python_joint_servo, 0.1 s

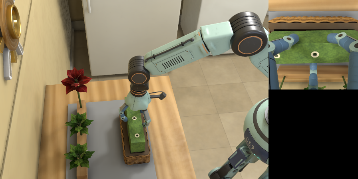R joints 24 32 84 4 57 -67, 507 -228 137, 0 0 -100, 75 66 0, 67, tips 0 -40 147, 34 18 146, -39 23 147. Torso joints 286. Base. Camera 852 464 1134, -29 -61 -74, -91 42 1
arm.servo_j([0.420, 0.558, 1.464, 0.062, 1.001, -1.175])
arm.gripper.move(0.067)
arm.move_thumb(0.000, -0.040, 0.147)
arm.move_index(0.034, 0.018, 0.146)
arm.move_middle(-0.039, 0.023, 0.147)
torso.move(0.286)
base.move(0.000, 0.000, 0.000)

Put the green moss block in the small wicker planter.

arm.servo_j([0.428, 0.570, 1.461, 0.082, 1.000, -1.179])
arm.gripper.move(0.064)
arm.move_index(0.034, 0.020, 0.146)
arm.move_middle(-0.034, 0.021, 0.146)
